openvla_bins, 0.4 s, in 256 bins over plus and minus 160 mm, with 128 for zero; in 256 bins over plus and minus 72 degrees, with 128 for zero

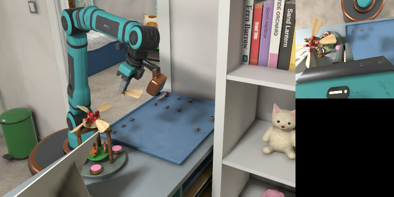R -92 -38 1193, -36 72 59, 47 -40 78, 7. Camera 1494, -6 -91 -42

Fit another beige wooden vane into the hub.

86 161 80 126 94 112 0
